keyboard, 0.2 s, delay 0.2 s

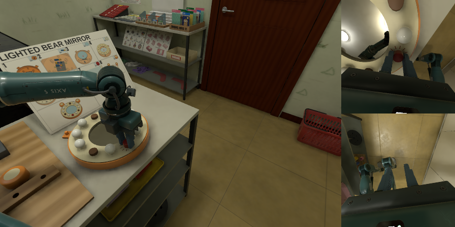R 386 291 95, 0 100 -1, 93 0 -36, 30. L -137 396 345, 0 100 -1, 89 -1 -45, 24. Base. Head 17 39. Camera 448, 0 63 78, 100 0 0

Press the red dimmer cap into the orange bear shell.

L> f3 x23
